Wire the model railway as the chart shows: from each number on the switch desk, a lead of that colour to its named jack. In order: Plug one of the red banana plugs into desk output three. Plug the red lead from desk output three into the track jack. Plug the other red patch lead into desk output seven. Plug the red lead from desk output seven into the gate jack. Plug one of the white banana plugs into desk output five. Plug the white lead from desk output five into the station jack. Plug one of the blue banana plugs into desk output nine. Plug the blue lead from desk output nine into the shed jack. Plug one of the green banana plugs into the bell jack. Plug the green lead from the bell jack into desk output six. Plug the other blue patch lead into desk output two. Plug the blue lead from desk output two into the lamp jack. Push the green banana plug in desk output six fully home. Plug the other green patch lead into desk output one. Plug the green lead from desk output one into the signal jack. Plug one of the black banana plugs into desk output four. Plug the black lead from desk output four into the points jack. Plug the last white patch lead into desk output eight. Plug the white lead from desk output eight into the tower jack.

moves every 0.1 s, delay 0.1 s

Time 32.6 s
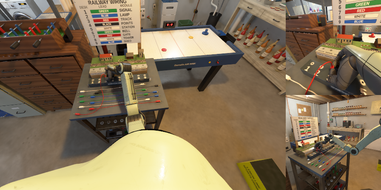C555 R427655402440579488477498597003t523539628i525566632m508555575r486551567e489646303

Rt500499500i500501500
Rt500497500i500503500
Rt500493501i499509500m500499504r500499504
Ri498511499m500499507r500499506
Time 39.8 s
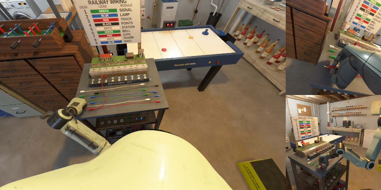C555 R393663336478597513508489599000t523541628i525567631m508553579r487549571e469659262

R502484542505495484500t501512494i503488493r500501498
R502485542505495484500t501515493i503486492r500502499
R501486542505495484500t501517492i503484490
R501486542505495484500t501518490i501482488
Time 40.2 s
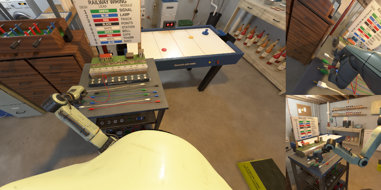C555 R394656355502598518496482598000t523542628i527567631m508554576r487551568e458652273

R501487542505495484500t502520489i502480487
R501487542505495484500
R501488542505495484500
R501489543505495484500
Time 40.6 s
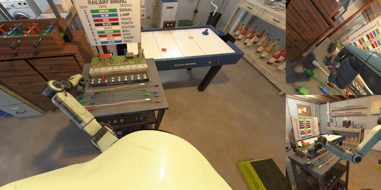C555 R396650374525593525484478596000t522542629i526567631m508554576r487552568e450642283

R500489543505494484500
R501490543505494484500
R501491542506494485500
R501492543506494485500
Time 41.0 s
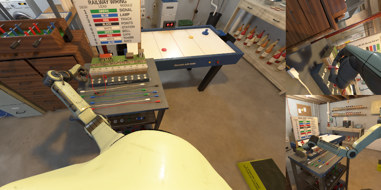C555 R397644394546582533470479593000t523542629i526567631m508554576r487552568e444631294

R501494543505494485500
R500496539505495486500
R500498534505495487500
R499502528504494487500
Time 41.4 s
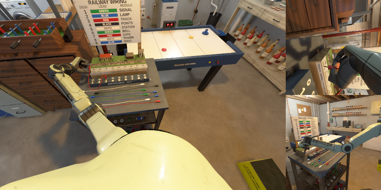C555 R399641413561567542459482589000t523542629i526567631m508554576r487552568e440618303

R499507522505494486500
R499508513504495488500
R499505505
Ri503480487
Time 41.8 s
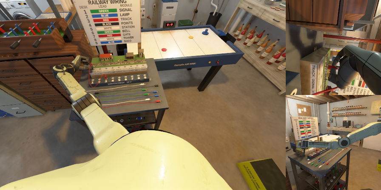C555 R399642423570551549450486586000t523542629i526567631m508554576r487552568e437607308

Rt502516492i502484490m500501499r500500499
Rt501511495i501488494m500501498r500501498
R499501500t501510495i501489494m500500499r500500499
R499503499501500500500
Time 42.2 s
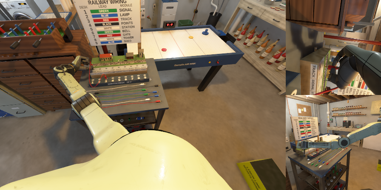C555 R399642423570550551448486585000t522542629i525567631m508555575r487552567e437607308

R500504499501500499500
R500505499
R500504500
R500504500
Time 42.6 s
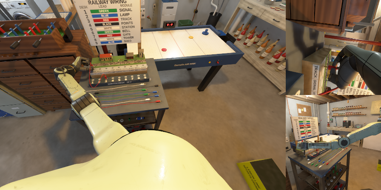C555 R399644423571549551448486585000t522542629i524567632m508554575r487552566e437607308

R500504500
hold
Rt501513494i502487492m500500501r500500501
Rt501515493i503485491
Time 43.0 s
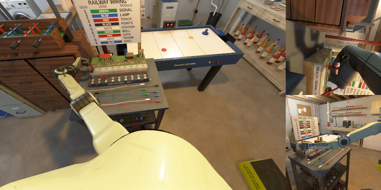C555 R399645423571548551448486584000t522542629i524567631m508554575r487552566e436606308

Rt502517492i504483490
R501503500t502520490i504480488
R501505500t503522488i505479486
R501508500i505478486
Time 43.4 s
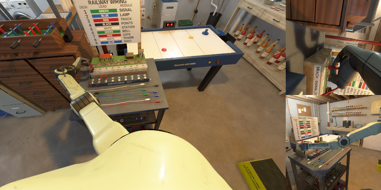C555 R399645423571549551448486584000t522542629i524567632m508554576r487552567e436606308

R502510500
R502511500
R502513499
R502515500
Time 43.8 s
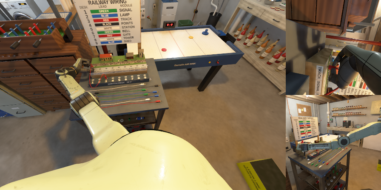C555 R399647424571549552448485584000t521542629i524568632m508554576r487552567e436605309

R502515502
R503513502
hold
hold
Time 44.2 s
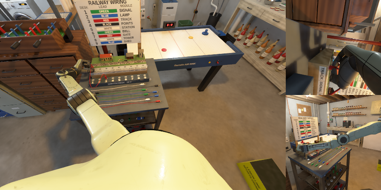C555 R399649424571548552448485584000t519543628i524568632m508554576r487552567e435601311

R501505502
R500501501
R500498501
R501497501
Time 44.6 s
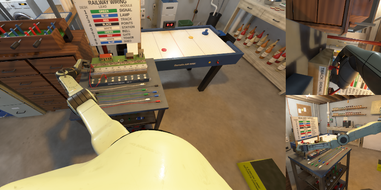C555 R399649423571549551448486585000t519543628i524567633m508554576r487552567e435602310

R501497501
R501497501
hold
hold
R501501501
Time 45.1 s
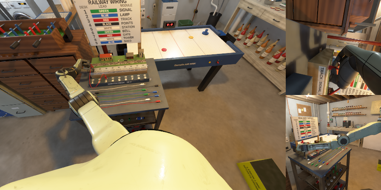C555 R399648423571549551448486584000t520542629i524567633m508554576r487552567e436604309

R501505501
Rt504515492i503485489m500499503r500499503
R501505501t503503498i501498495m500498509r500497508
Rt502494500i499509498m500499508r500498507
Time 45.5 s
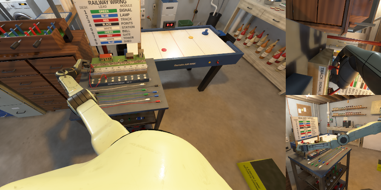C555 R399649424571548552448486584000t520543628i526567632m508554576r487552568e435602310

Rt502492501i497511499m500499509r500498508
Rt502492502i497510501m500500506r500499506
Rt501497501i499503501
hold
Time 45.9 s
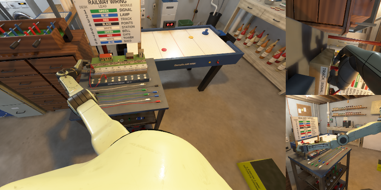C555 R399650423571549551448486585011t522535629i524578630m508552588r487548578e435602309

R499499499t500501500
R492494496
R486487492
R487481490
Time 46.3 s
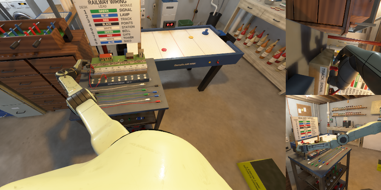C555 R398649423571549551448486584011t523535629i524578631m508552589r487548580e434600309

R492479490
R494479491
R495478492
R500477491500501500500
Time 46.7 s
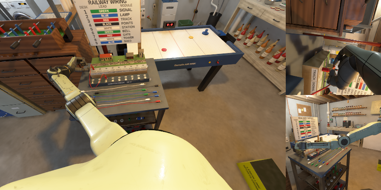C555 R393640419570549551448486584011t523535629i524578631m508552589r487548580e433605306

R506476490499501501500
R509475490499501502500
R515481490499502502500
R523490488499503503500
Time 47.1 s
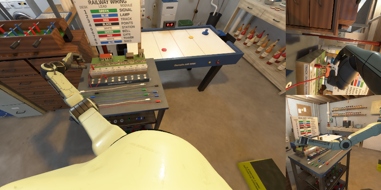C555 R394629414570551550449486585011t523535629i524578631m508552589r487548580e435612303

R528496486499503504500
R533500485498503504500
R540504483497504504500
R544508482497505505500
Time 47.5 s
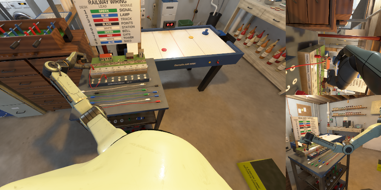C555 R404627409568555548452485586011t523535629i524578631m508552589r487548580e442624299

R546510482497505506500
R546510482497505506500
R546510481497505506500
R546510482497505506500
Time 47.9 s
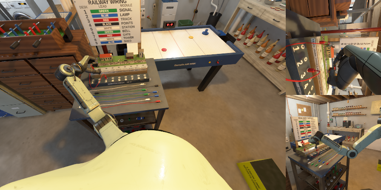C555 R426631399564564541459484590011t523535629i524578631m508552589r487548580e454638294

R546510482497505505500
R547509481497505505500
R547510481497505506500
R546510482497504506500
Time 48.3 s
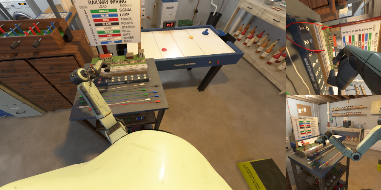C555 R446635390560572535465484592011t523535629i524578631m508552589r487548580e466648289

R546510482497504506500
R546510482496505506500
R546510482496505506500
R546510481497505506500
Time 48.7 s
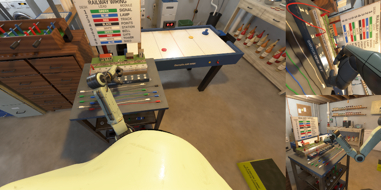C555 R466640381554579529472485595011t523535629i524578631m508552589r487548580e478655283

R545510481497504506500
R545509481497504506500
R546509482497504505500
R546510481497504505500
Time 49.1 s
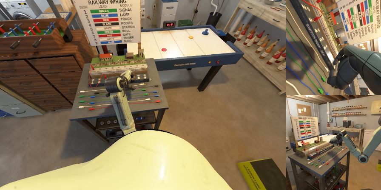C555 R486644372547585523479486597011t523535629i524578631m508552589r487548580e489660276

R545510481497504506500
R545509481497504505500
R545509481498503504500
R545509481499502502500
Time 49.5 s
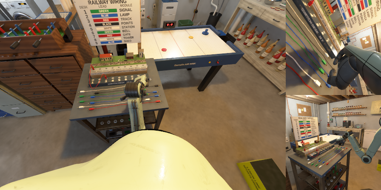C555 R506649363541590516485489598011t523535629i524578631m508552589r487548580e499663269

R545510481
R540513483
R531516486
R520514492
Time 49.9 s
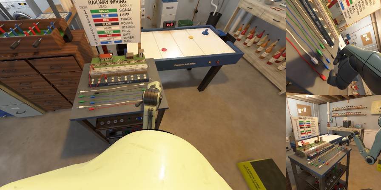C555 R525654355539591515487489599011t523535629i524578631m508552589r487548580e504665258

R508507497
hold
hold
hold
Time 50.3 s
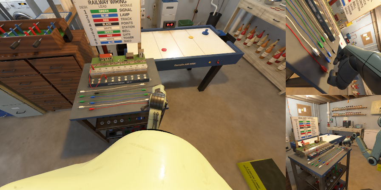C555 R530657353539591515487489599011t523535629i524578631m508552589r487548580e504666254

R497508499500501500500t500499499i500499499
R493516499499503500500t500502499i500497499m500500499r500500499
R494517499500503500500t500501500i500499500m500500501r500500499
R497516499500503500500t500501500i500499500m499500500
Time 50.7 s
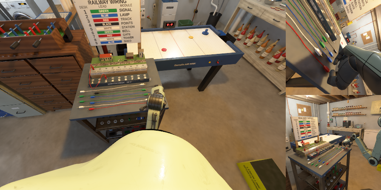C555 R529660352539591514488490599011t523535629i524577630m508552589r487548580e503666251

R499512499500503500500t500504498i501496498m500500498r500500498
R499508499t499500500i499500500m500500501r500500501
R500505494i500501501m500500501
R501502488t500498501
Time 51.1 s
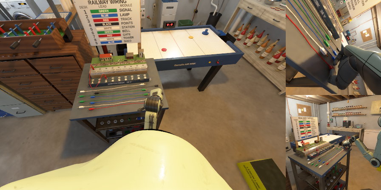C555 R528666352540591512493490599006t522538628i524574629m508552588r487548578e503667247

R502500485i500501500
R501499485
R500500490
R500500495500501499500
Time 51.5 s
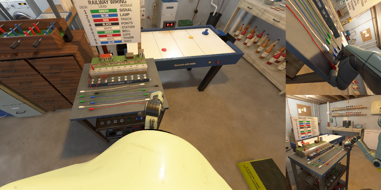C555 R529667347540591512493490599009t522536629i524576631m508552589r487548580e502667241

R500501499498502493500
R499502501497503487500
R498502502497503484500
R498501502497503483500
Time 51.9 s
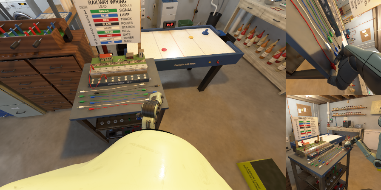C555 R529667345549586509495492600009t522536629i524576630m508552589r487548580e502667239

R498502502497504483500
R499502502498504484500
R499502502497503484500
R499503502497503485500
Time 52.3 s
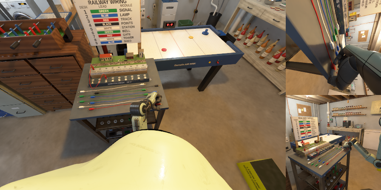C555 R529667345570571502499497600009t522536628i524576630m508552589r487548580e502667240

R499502502498502491500
hold
R501502500500500500500i499501501
Rt500501501i500499501
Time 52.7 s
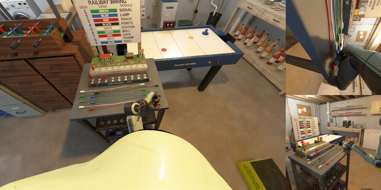C555 R529667346580560498502500600009t522536628i524576630m508552589r487548580e502667242

Rt500505501i500496501
hold
Ri501495500
Rt501502500i501494500
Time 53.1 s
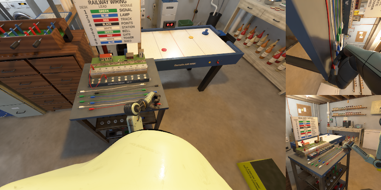C555 R529666346580560499502500600004t522540629i524574631m508552589r487548580e502667241

Rt500502499
Rt500503499i501494499
Rt500502498i501496498r500500499
Rt501509495i502489494m500500497r500500497
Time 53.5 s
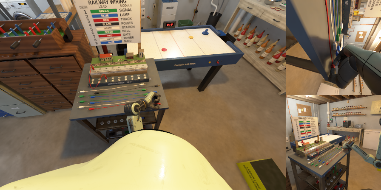C555 R529666346580560499502499600000t522542629i524570631m508552589r487548580e502667241

Rt503516490i504483489m500500496r500500496
R500502499499500501500t503518490i504481489m500500496r500500496
R499498501498499508500t503519490m500500496r500500497
R498494504498498515500i504480488m500500496r500500497
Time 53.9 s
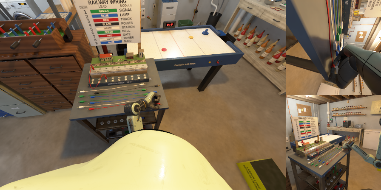C555 R529666346580560499502500600000t522543628i524569630m508552586r487549576e502667242

R495490509498497518500m500500496r500500497
R490488515498497519500t503519489m500500496r500501497
R485486522498498519500m500500496r500501497
R481484527498498519500
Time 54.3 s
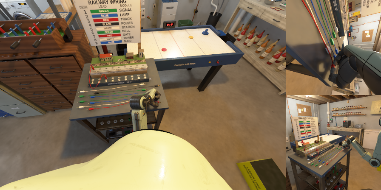C555 R527664349565576499498503600000t522543628i525569631m508552581r487549572e501666252

R479485530498498519500m500501497r500501497
R478486530498498518500
R478486530499497518500
R478487531499497519500m500501499r500502499
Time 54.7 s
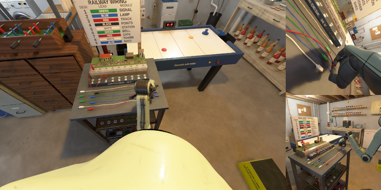C555 R515658363537593498493505600000t522543628i525569631m508553576r487550568e501662273

R478488531498498519500
R478489531498498519500
R477491531499498519500
R477491532499498519500
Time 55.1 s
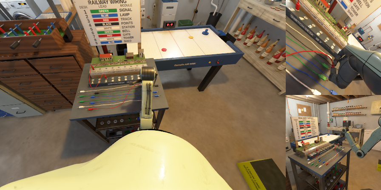C555 R504653376510599496488505599000t522543628i525569631m508554575r487552567e504655290

R477492532499498519500
R477493532499498519500
R477494532499498519500
R477496532499498520500
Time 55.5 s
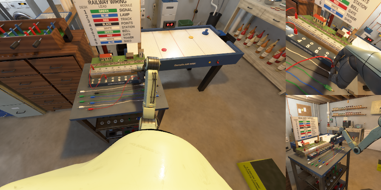C555 R493649391482598493483504598000t522543628i525569631m508554575r487552567e507648301

R477499531499498520500
R480502528499499519500
R485506521499499519500
R490509514500499518500
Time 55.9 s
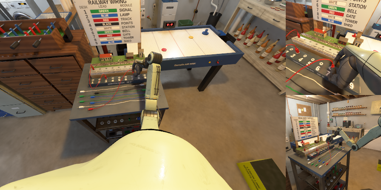C555 R481647404456589488478502598000t522543628i525569631m508554575r487552567e510642309

R496508506500500511500
hold
R500502500501501501500t504517491i503482489
Rt503513493i502486491m500500499r500500499
